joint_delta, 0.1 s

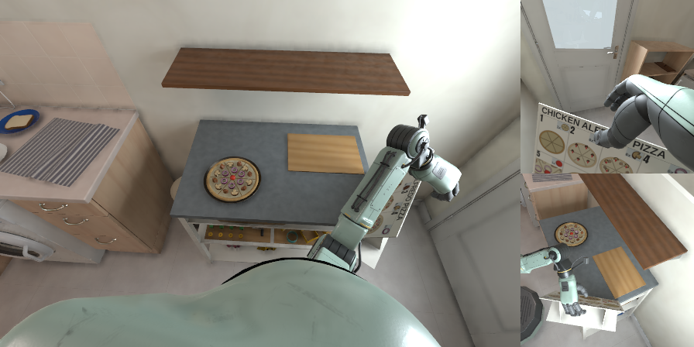R joints 12 31 98 -37 -99 83, 699 -260 310, 46 -9 -88, -20 -98 0, 60, tips 19 17 148, 27 95 150, 5 96 150, -16 97 145. Torso joints 791. Base. Head 26 54. Camera 96 32 902, 53 26 -81, 44 -90 0

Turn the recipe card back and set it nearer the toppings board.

R513488512504521507501t500499500i500500500m500499500 B500500500
